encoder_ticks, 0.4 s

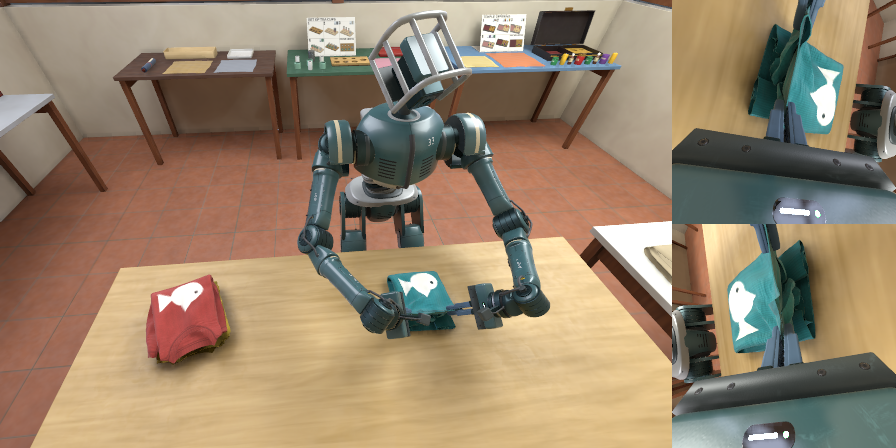R joints 59 18 -46 60 -89 101 -47, 511 -74 58, -37 57 -73, 89 0 -45, 4. L joints 60 15 -46 56 -91 101 -47, 515 56 58, -37 -57 -73, -89 0 46, 4. Torso joints 344. Base. Camera 926 -335 842, -71 10 -70, 13 99 1
2714,2252,1526,2727,1034,3200,1509,4,2726,2215,1529,2689,1016,3200,1511,4,344,0,0,2048

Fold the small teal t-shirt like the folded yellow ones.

2721,2229,1516,2661,1034,3203,1481,0,2730,2197,1520,2625,1017,3203,1480,3,344,0,0,2048
